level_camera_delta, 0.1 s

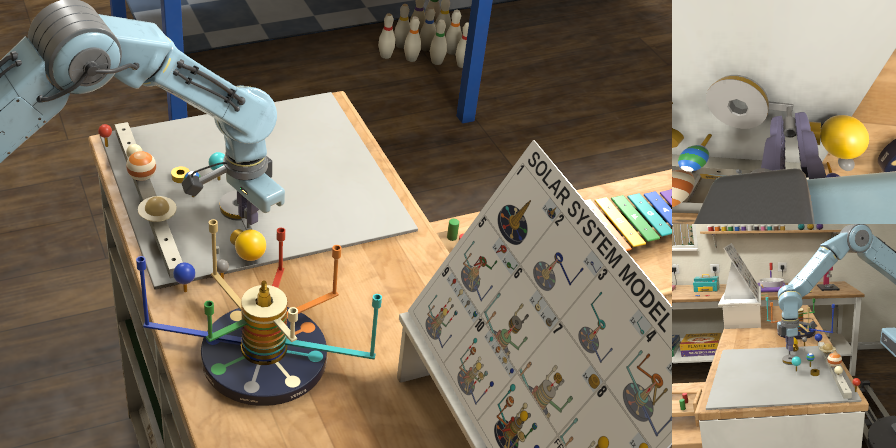R -98 1192 1395, 0 100 0, 65 0 -76, 12. Base. Camera 1236, 3 66 75, 100 -4 0

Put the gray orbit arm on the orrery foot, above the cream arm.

R500491500500500500488
